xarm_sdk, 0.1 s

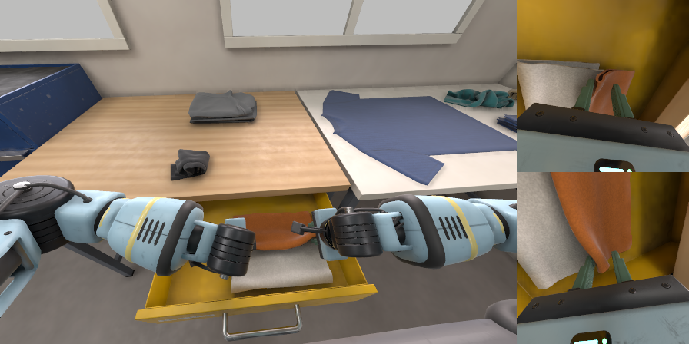R 433 -194 721, 43 1 -90, 90 1 43, 32. L 432 27 717, 43 1 -90, 90 -1 43, 32. Base. Head -6 46. Camera 225 -8 1208, 70 -7 -72, -10 -99 0
right.set_servo_cartesian([433.3, -193.6, 720.6, 154.7, -0.1, 90.6])
right.set_gripper_position(250)
left.set_servo_cartesian([432.1, 27.3, 716.9, 154.5, -0.6, 90.0])
left.set_gripper_position(248)
base.move(0.0, 0.0, 0.0)
head.move(-5.8, 45.7)

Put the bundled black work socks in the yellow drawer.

right.set_servo_cartesian([431.0, -193.4, 722.7, 155.6, -0.2, 90.9])
right.set_gripper_position(273)
left.set_servo_cartesian([429.8, 27.6, 718.5, 155.5, -0.2, 89.9])
left.set_gripper_position(279)
head.move(-5.7, 45.6)
